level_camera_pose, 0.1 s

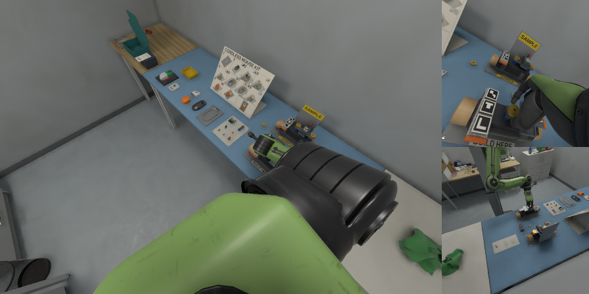R 251 676 335, 2 100 1, 88 -2 48, 14, tips 7 27 124, 22 69 126, 7 45 70, -10 42 62. Base. Camera 809, 0 88 48, 100 0 0
R563669334502600501588498548014t500500500i500500500m500500500r500500500 B500500500

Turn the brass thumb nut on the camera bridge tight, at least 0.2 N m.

R563669334502600501588498547003t491508500i508492500m500500499
